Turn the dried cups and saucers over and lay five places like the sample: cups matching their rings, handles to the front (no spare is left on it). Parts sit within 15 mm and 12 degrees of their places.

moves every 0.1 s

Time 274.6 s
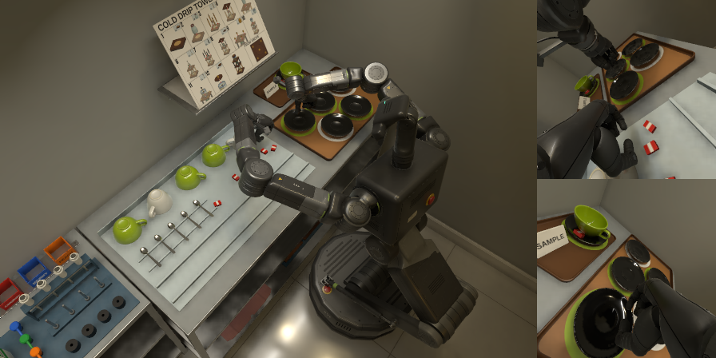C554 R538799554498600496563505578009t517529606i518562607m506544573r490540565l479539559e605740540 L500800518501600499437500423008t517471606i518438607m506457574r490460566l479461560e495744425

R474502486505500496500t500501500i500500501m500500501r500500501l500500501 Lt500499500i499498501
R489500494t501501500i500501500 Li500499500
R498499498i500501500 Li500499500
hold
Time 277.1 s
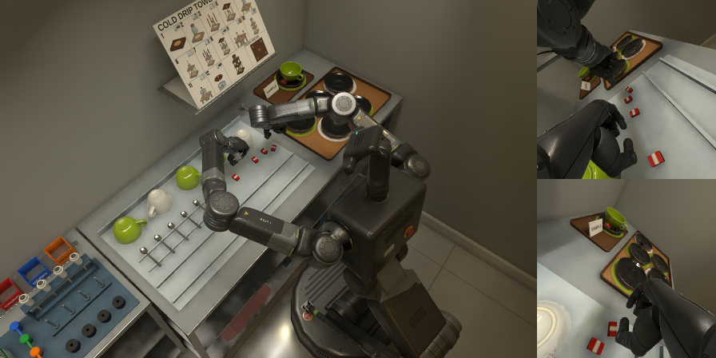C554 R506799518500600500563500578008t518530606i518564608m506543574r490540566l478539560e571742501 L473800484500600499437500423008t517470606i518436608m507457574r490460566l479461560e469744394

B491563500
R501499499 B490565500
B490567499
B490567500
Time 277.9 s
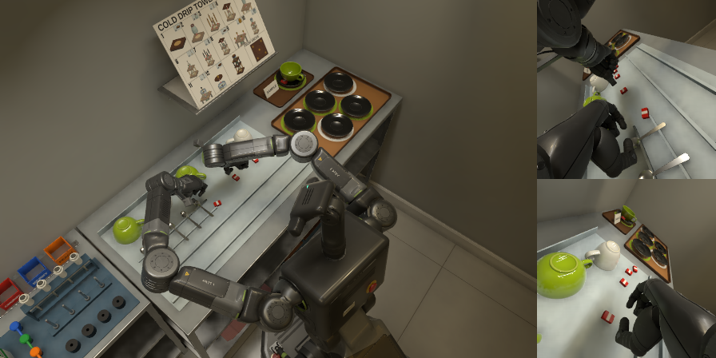C554 R469799472500600500563500578008t518530606i518564607m506543574r490540566l478539560e534742456 L435799438501600500437500423008t517470606i518436608m507457574r490460566l479461560e432744348

B490564500
B491562499
B491559500
B491556500
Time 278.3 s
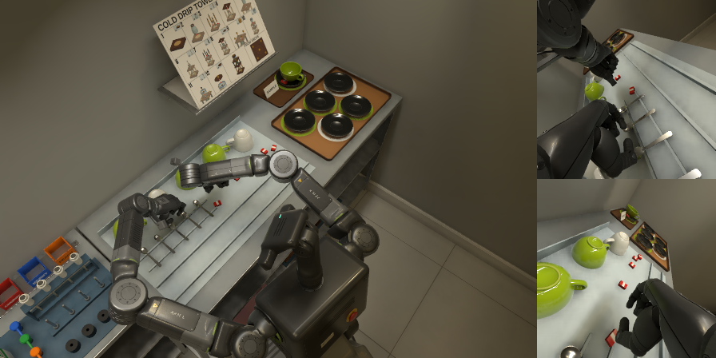C554 R452799452500600500563500578008t518530606i518564608m506543574r490540566l478539560e517742435 L418800417501600500437500423008t517470606i518436608m507457574r490460566l479461560e415744328

B492552500
B493548500
B494543500
L502499501 B494538500
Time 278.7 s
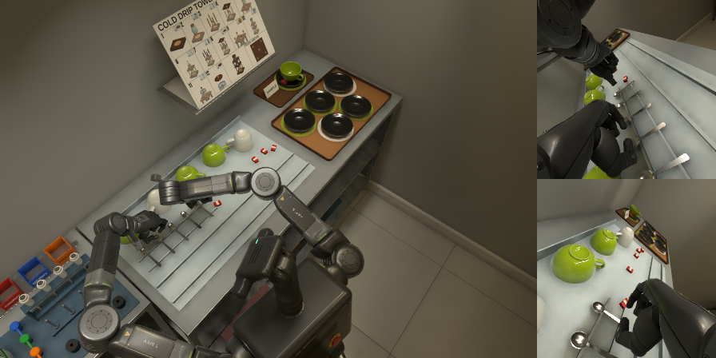C554 R439799436500600500563500578008t518530606i518564607m506543574r490540566l478539560e503742418 L405800401501600500437500423008t517470606i518436608m507457574r490460566l479461560e402744311

B495532500
B496526500
B497520500
B498514500
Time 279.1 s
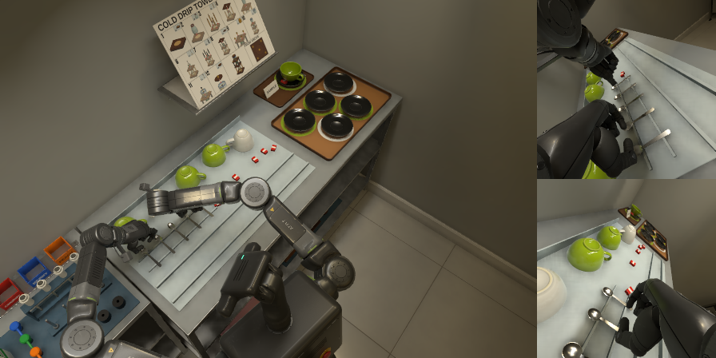C554 R433799427500600500563500578008t518530606i518564608m506543574r490540566l478539560e496742409 L399800393501600500437500423008t517470606i518436608m507457574r490460566l479461560e394744302

B499508500
hold
hold
hold
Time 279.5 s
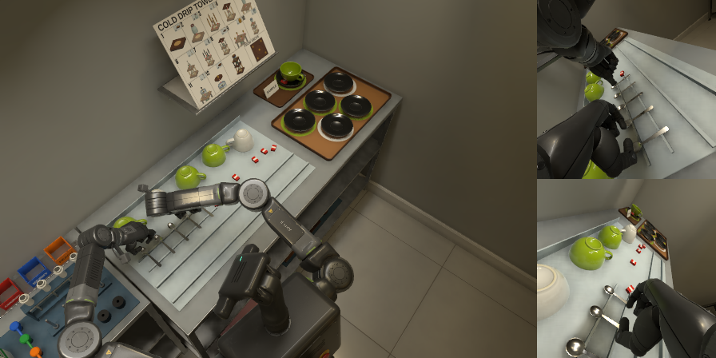C554 R432799427500600500563500578008t518530606i518564608m506543574r490540566l478539560e495742407 L398800393500600499437500423008t517470606i518436608m507457574r490460566l479461560e393744300

hold
hold
hold
hold
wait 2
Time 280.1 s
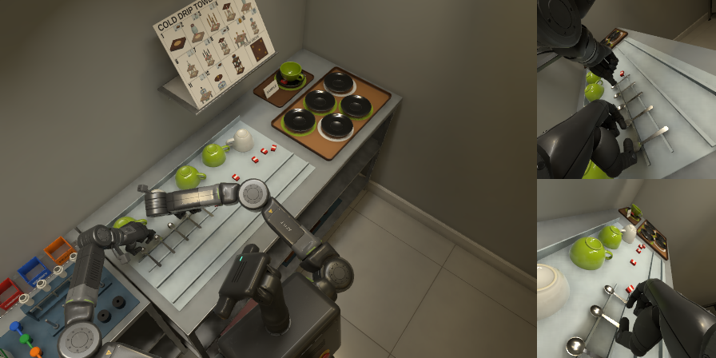C554 R432799427500600500563500578008t518530606i518564607m506543574r490540566l478539560e494742407 L398800392501600500437500423008t517470606i518436608m507457574r490460566l479461560e393744300

R502499500
R501504500 L502504499
R501518501500501500500 L503517498
R500529502500502500500 L503529497500501500500
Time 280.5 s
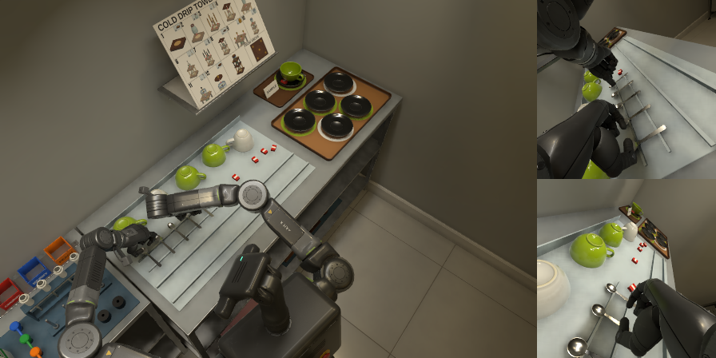C554 R432805427500600500564500577008t518530606i518564608m506543574r490540566l478539560e494744407 L399804392500600500436500423008t517470606i518436608m507457574r490460566l479461560e392745300

R499532503 L503532496
R499527502e495522501 L503528496
R501519501501501500500e497519501 L502519497500500501500
R502512500t499504500i500496500e499515501 L502512499t500496500i500504500
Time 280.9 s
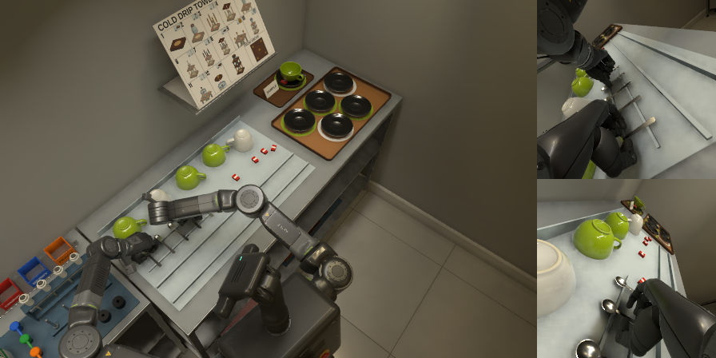C554 R431815428500600500565500576008t518530606i518564608m506543574r490540566l478539560e492752408 L399815391500600499436500423008t517470606i518437608m507457574r490460566l479461560e391751299

R502509500t499505500i500495500 L502508500t500495500i500505500
R502506500 L502506500
R501503500i500495500 Li501505500
Ri500495500 Li501505500
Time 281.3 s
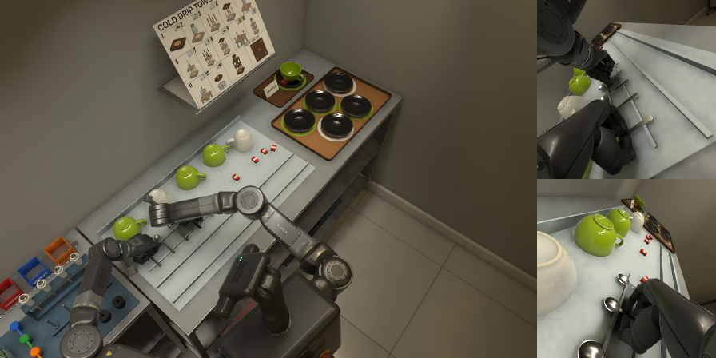C554 R431818428500600500565500576001t517535606i518558608m506543574r490540566l478539560e492755408 L399818391500600499436500423000t517465606i519442608m507457574r490460566l479461560e391752300

Rt500501500i500495500 Lt500499500i501505500
Rt501502500i501495500 Lt500498500i500505500
Rt501503500i501495500 Lt500499500i500502500
Rt500501500i500499500 Lt500499499i500502498m500500499r500500499l500500499
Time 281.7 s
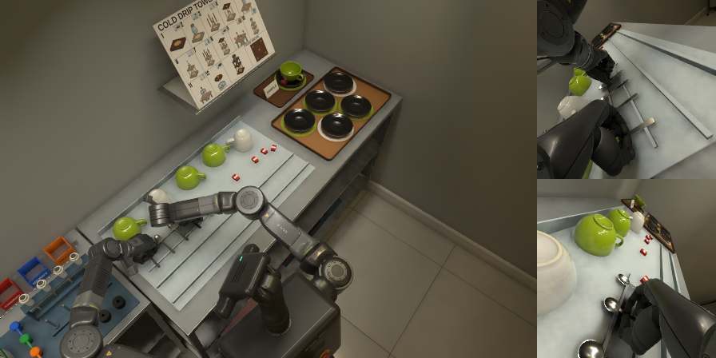C554 R431818428500600500565500576000t518536607i519554609m506543574r490540566l478539560e492755408 L399818391500600499436500423000t517464607i519446609m507457574r490460566l479461560e391752300

Rt500501499i500498498m500500499r500500499l501500499 L501499500m500500497r500500497l500500498
R501497499m500500497r500500497l501500498 L501497500t501497498i501503498l500500497
R502492499t500502498i500497498l501500497 L501491500t501497499m500500497r500500497
R502483500m500500497r500500497 L502482500i500502500m500500497r500500497l500499498
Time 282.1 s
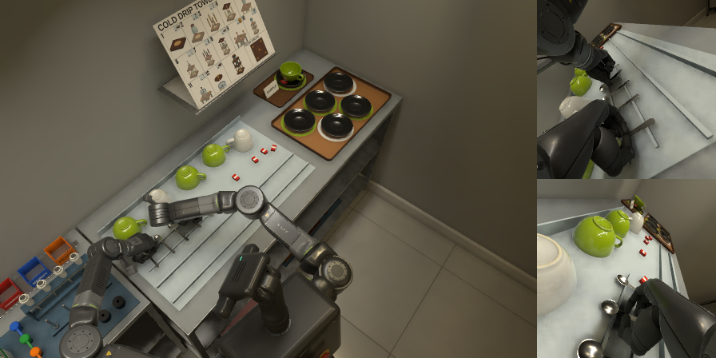C554 R431816428500600500565499576000t517536606i519552607m506543571r490540563l479539557e492754408 L399816391500600499436499423000t518463606i520448607m507457571r490460563l479461557e391752300

R502474500t500502499i500499500m500500497r500501498l500501498 L502473500l500499498
R501467500r500501498 L502465500t500498499m500500498r499499498
R502462500l500501499 L501459500i500502500
R502457500r500501499l500500499 L501455500t500497499
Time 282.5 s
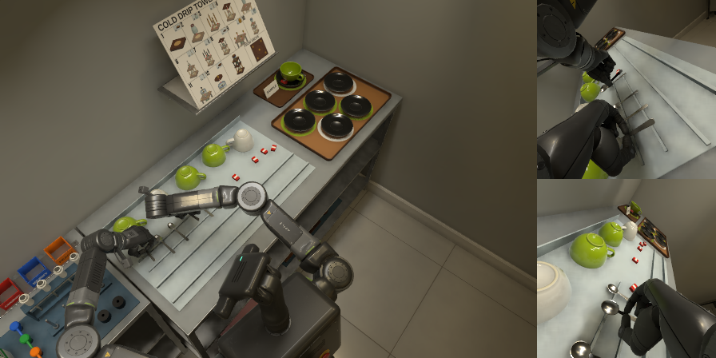C554 R431802428500600500565500576000t517536606i519552607m506543569r490541561l479540556e493748408 L399801391500600500436500423000t518464606i519448608m507456569r490459561l478460555e392746299

R502454500i500499500 L501452500
R501458499 L502456500
R501467499 L502468500
R502479500 L501483499
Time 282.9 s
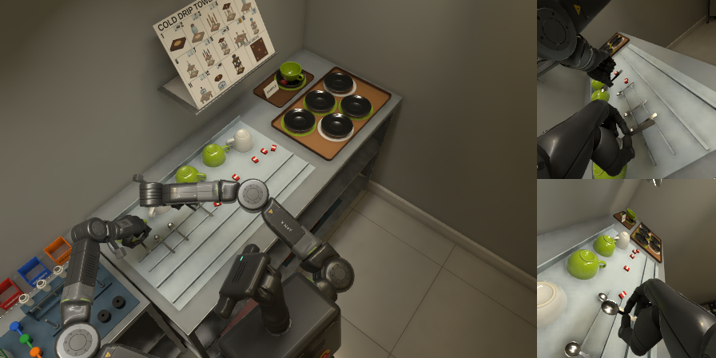C554 R431786428500600500565500576000t517536606i519552607m506543569r490541561l478540555e493740405 L399786391500600500436500423000t517463607i519448608m507457568r490459561l478460555e394738298

R502490500
R501496500 L501497500
hold
R502499500
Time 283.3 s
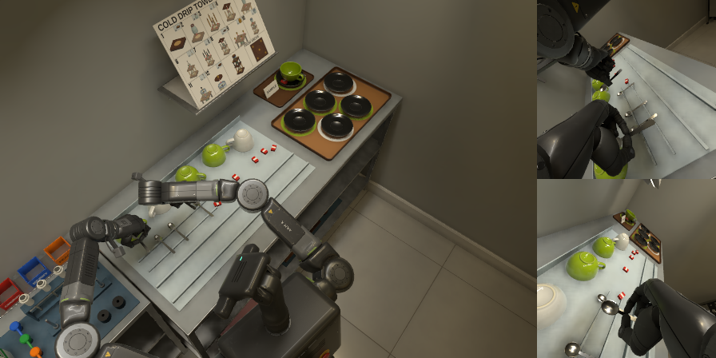C554 R431785428500600500565500576000t517536606i519552607m506543569r490541561l478540555e493739404 L399785391500600499436500423000t517463607i519448608m507457568r490459561l478460555e394738299

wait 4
L502499500
L502499501
hold
hold
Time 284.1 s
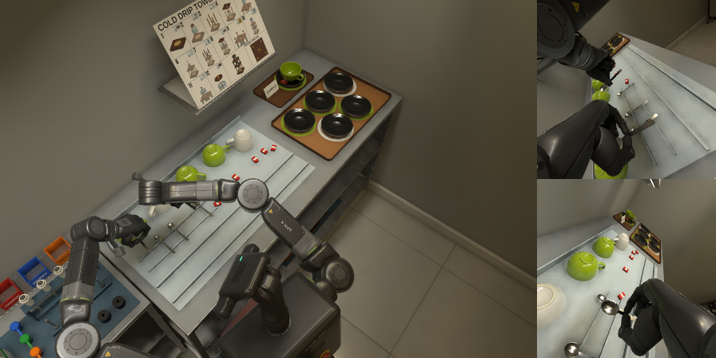C554 R431785428500600500565500576000t517536606i519552607m506543569r490541561l478540555e493739404 L399785391500600499436500423000t517463607i519448608m507457568r490459561l478460555e394738299

hold
R519505509503495499500t501503499e516492514
R536512519506491497500e534481524
R546515525506489496500e541483526
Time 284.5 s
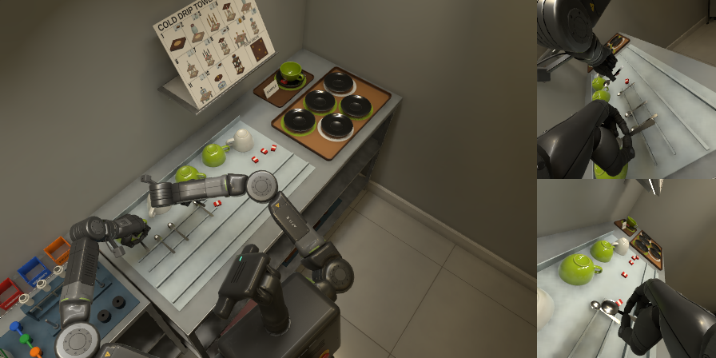C554 R440789433503600506558493581000t518537606i519552607m506543569r490541561l478540555e501735410 L399785391500600499436500423000t517463607i519448608m507457568r490459561l478460555e394738299

R547515525506489495500e541489524
R545515523507489495500 L501499499
R542514522507489495500
R533511517505492496500
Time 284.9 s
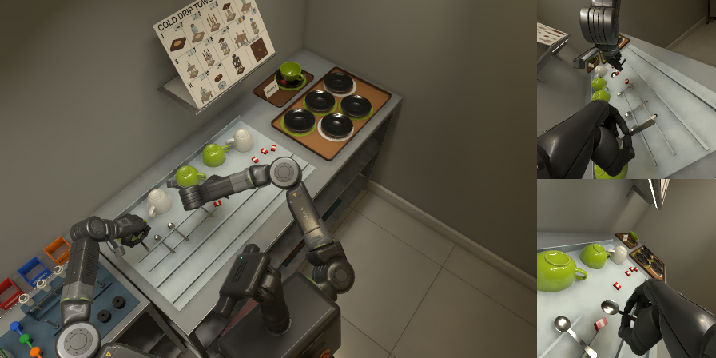C554 R458795444508598517544482588000t518537606i519552607m506543569r490541561l478540555e518731420 L399785391500600499436500423000t517463607i519448608m507457568r490459561l478460555e394738299

R522507511503495497500
R511503505502497499500
R504500501
hold
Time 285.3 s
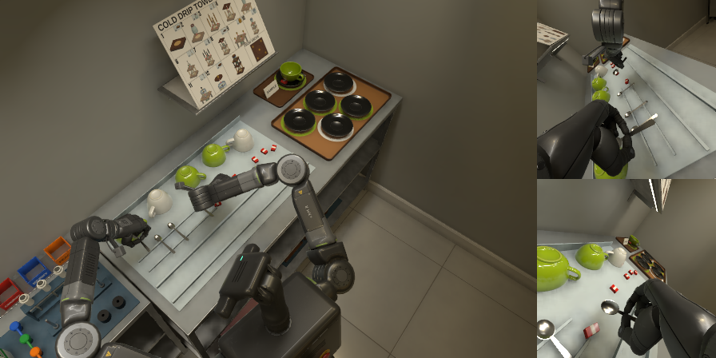C554 R462797446508598519540479589000t518537606i519552607m506543569r490541561l478540555e523731422 L399785391500600499436500423000t517463607i519448608m507457568r490459561l478460555e394738299

hold
hold
B501496498
B504489496
B506480493
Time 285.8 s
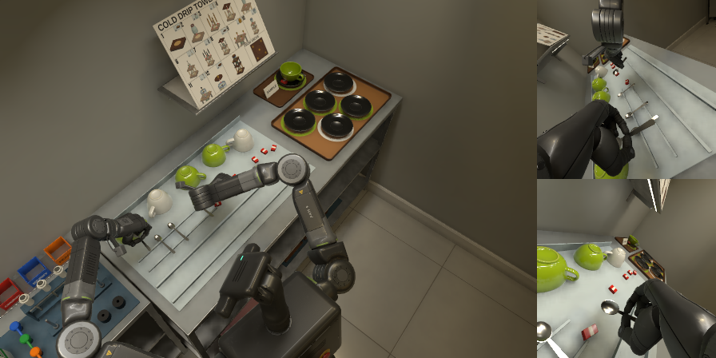C554 R464796448509598520541479589000t518537606i519552607m506543569r490541561l478540555e525731424 L400785393500600500435500424000t517463607i519448608m507457568r490459561l478460555e395738301

B509472490
B511464487
B513457485
B514452483
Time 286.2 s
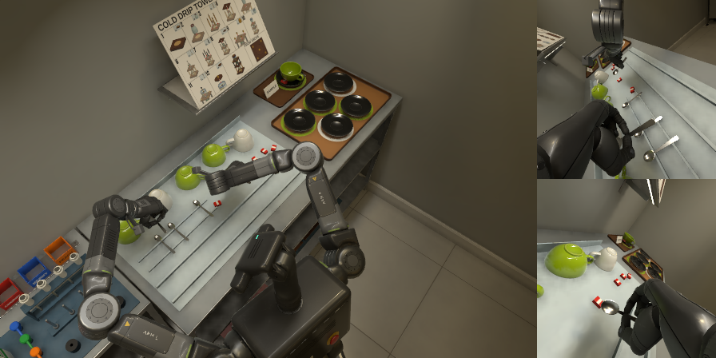C554 R477797464509598519544479587000t518537606i519552607m506543569r490541561l478540555e538731437 L412785411500600499433500426000t517463607i519448608m507457568r490459561l478460555e404738320

B515447481
B517442479
R502499500 B518438478
B519435477
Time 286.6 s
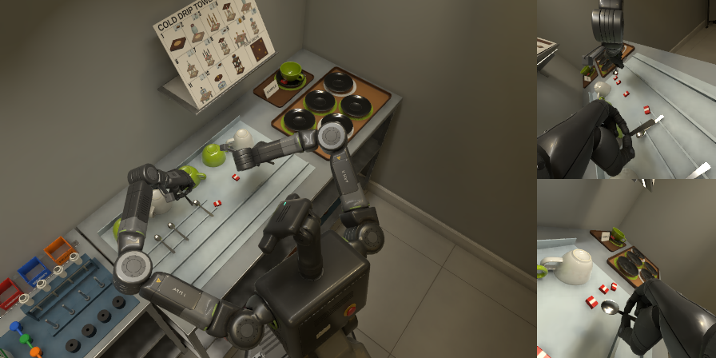C554 R501796488510598518550479584000t518537606i519552607m506543569r490541561l478540555e559731457 L433785439500600499428500430000t517463607i519448608m507457568r490459561l478460555e418738348

B519433476
B520432476
B520433476
B519433476
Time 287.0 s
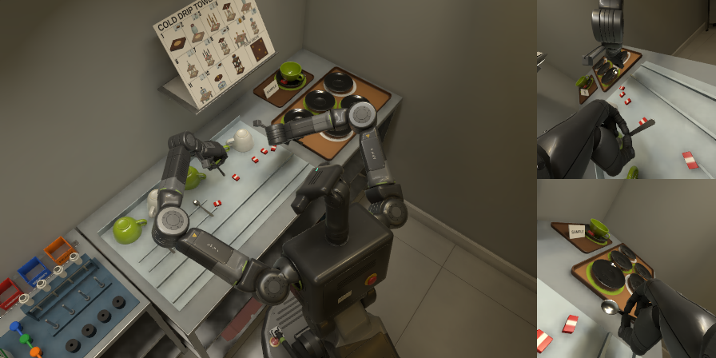C554 R531797515512598517556479581000t518537606i519552607m506543569r490541561l478540555e587731480 L459785471500600499423499436000t517463607i519448608m507457568r490459561l478460555e438738381

B518436477
B518439478
B517444480
B515448481
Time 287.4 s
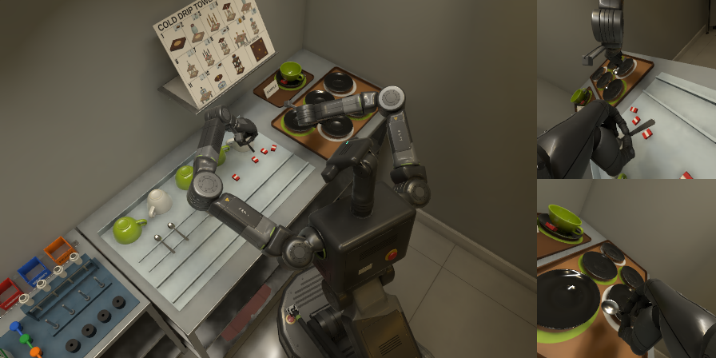C554 R561797538513598517561479577000t518537606i519552607m506543569r490541561l478540555e614731499 L486785499500600499419499441000t517463607i519448608m507457568r490459561l478460555e459738410

B513455484
B511461486
B510467488
B508476491
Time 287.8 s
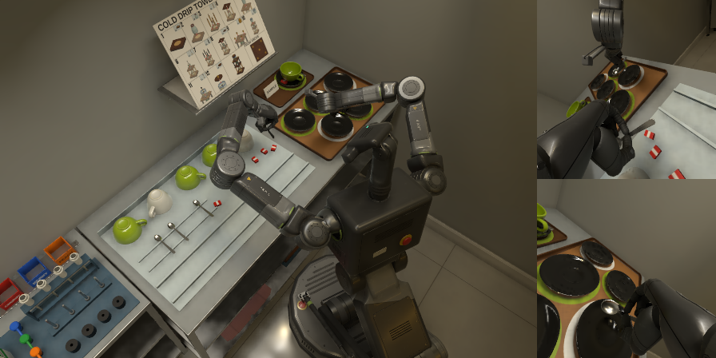C554 R581797551513598516564479574000t518537606i519552607m506543569r490541561l478540555e632731510 L505785516499600499417499445000t517463607i519448608m507457568r490459561l478460555e473738428

B505484494
B502492497
hold
hold
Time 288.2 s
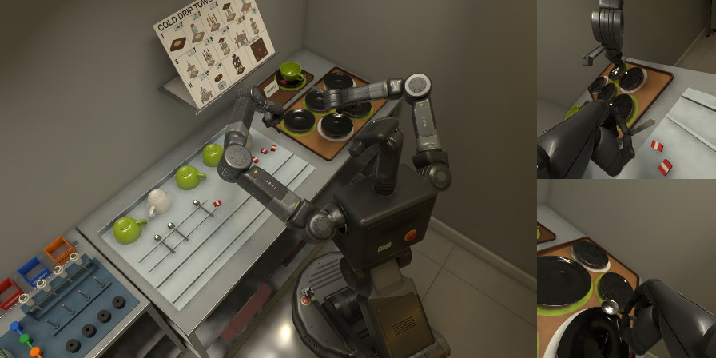C554 R586797554513598516565479573000t518537606i519552607m506543569r490541561l478540555e637731513 L509785520500600499416499446000t517463607i519448608m507457568r490459561l478460555e477738433

hold
hold
hold
hold
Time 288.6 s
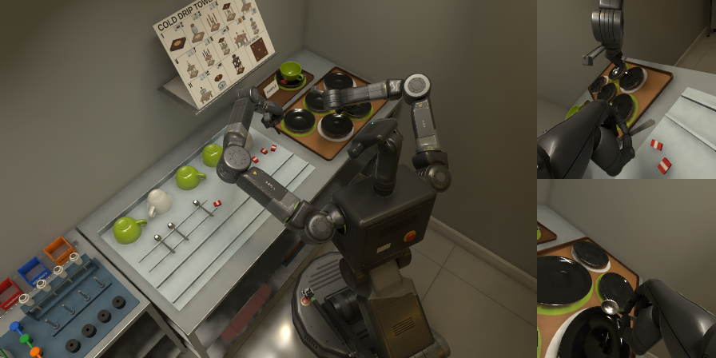C554 R586797554514598516565479573000t518537606i519552607m506543569r490541561l478540555e637731513 L509785520500600499416499446000t517463607i519448608m507457568r490459561l478460555e477738433

hold
hold
hold
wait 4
R502513501
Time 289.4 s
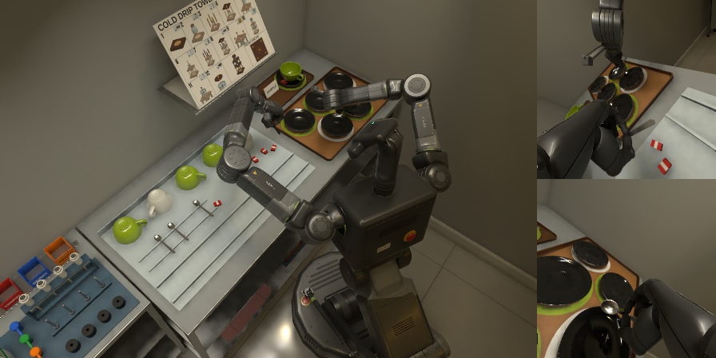C554 R586797554514598516565479573000t518537606i519552607m506543569r490541561l478540555e637731513 L509785520500600499416499446000t517463607i519448608m507457568r490459561l478460555e477738433

R503527504
R503533505500500499500
R503529504
R502522502
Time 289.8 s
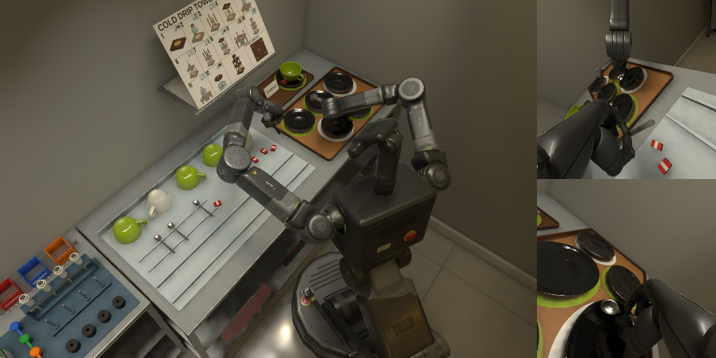C554 R587810556515598516565478573000t518537606i519552607m506543569r490541561l478540555e635738515 L509785520500600499416499446000t517463607i519448608m507457568r490459561l478460555e477738433

R502514501
R501507500
R501505500
R501504500
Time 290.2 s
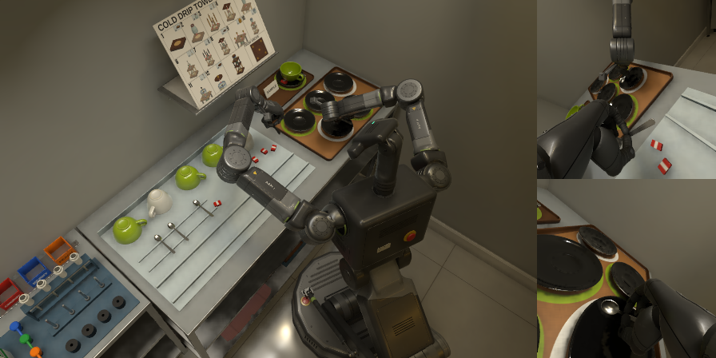C554 R587814557514598516565478573000t518537606i519552607m506543569r490541561l478540555e634740516 L509785520500600499416500446000t517463607i519448608m507457568r490459561l478460555e477738433

R501504499
hold
Ri500499500
Rt500501500
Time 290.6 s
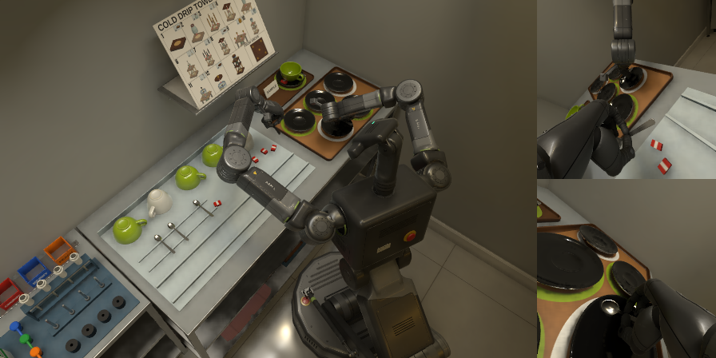C554 R587815557514598516565478573000t518537606i519552608m506543569r490541561l478540555e634741516 L509785520500600499416500446000t517463607i519448608m507457568r490459561l478460555e477738433

Rt500499500i500501500
Rt500498500
Rt500497500i500503500
hold
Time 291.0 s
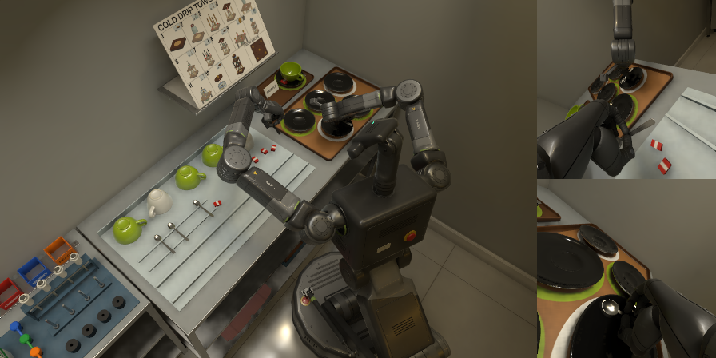C554 R587815557514598516565479573000t517535606i519554607m506543569r490541561l478540555e634741516 L509785520500600499416499446000t517463607i519448608m507457568r490459561l478460555e477738433

Ri499505500m500500501r500500501l500500501
Rt500496500i499508500m500500502r500500502l500500502
Rt500497500m500499503r500499503l501499503
Rm500499503r500499503
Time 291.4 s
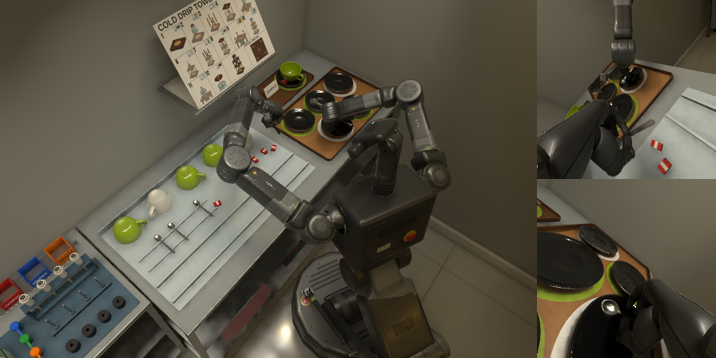C554 R587815557514598516565479573006t517531606i518562607m506543571r490541563l479539557e634741516 L509785520500600499416499446000t517463607i519448608m507457568r490459561l478460555e477738433

Rm500500502r500499503l500500502
R500497500m500501503l500500502
R500494500m500501502
R501488499
R501482499
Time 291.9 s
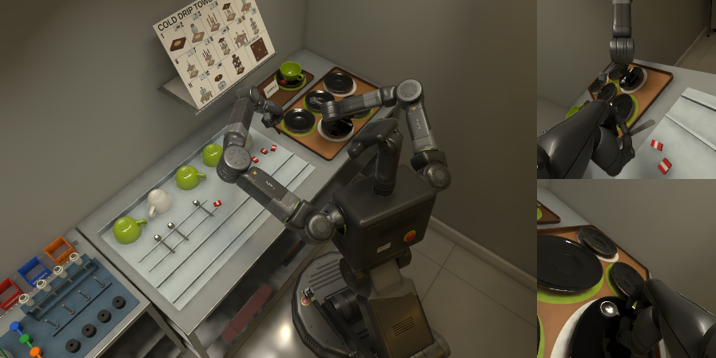C554 R587813557515598516565478573007t517531606i518563608m506543574r490540566l479539560e635740516 L509785520500600499416499446000t517463607i519448608m507457568r490459561l478460555e477738433

R501471499
R501461499
R501452499
R500450499
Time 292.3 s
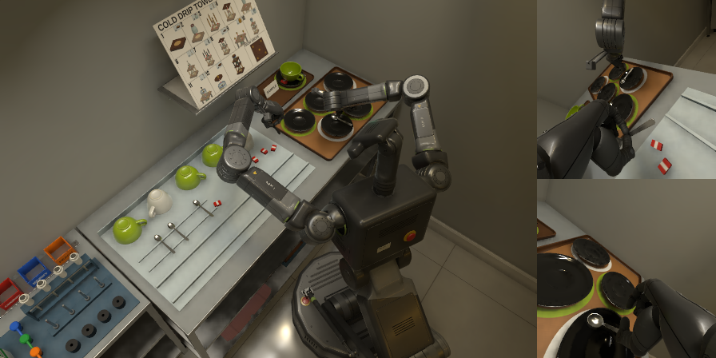C554 R587798557514598516565479573007t517531606i518563608m506543574r490540566l479539560e637732513 L509785520500600499416499446000t517463607i519448608m507457568r490459561l478460555e477738433

R500458499
R501471499
R501486500
hold
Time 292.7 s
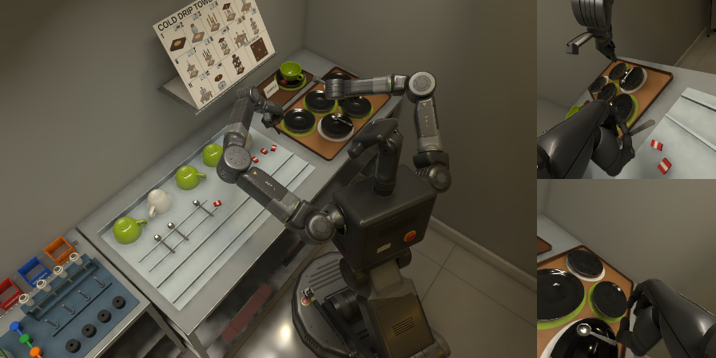C554 R587785557514598516565479573007t517531606i518563608m506543574r490540566l479539560e639727511 L509785520500600499416500446000t517463607i519448608m507457568r490459561l478460555e477738433

hold
hold
L490491480499493501500
L479483461497487502500
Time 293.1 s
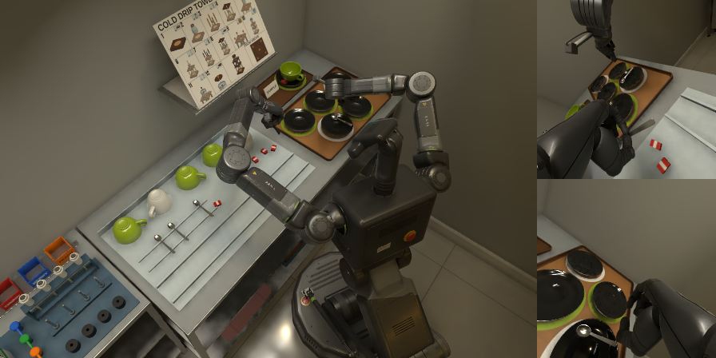C554 R587785557514598516565479573007t517531606i518563608m506543574r490540566l479539560e639727511 L508784517499600498418498443000t517463607i519448608m507457568r490459561l478460555e476737430

L474478451497484502500
L475479451497484501500
L474479453496483501500
R501500500 L474479453495483502500
